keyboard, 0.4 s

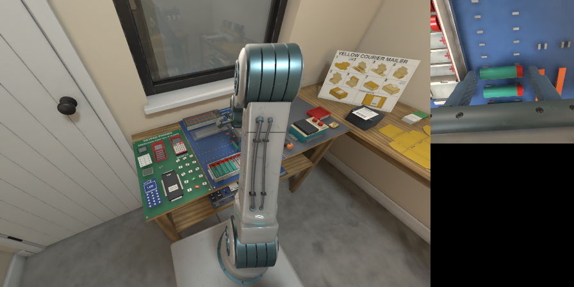R 99 560 538, 1 100 0, -44 0 90, 76. Base. Camera 586, 0 72 69, 100 0 0

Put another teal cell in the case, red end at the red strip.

> r1 x23
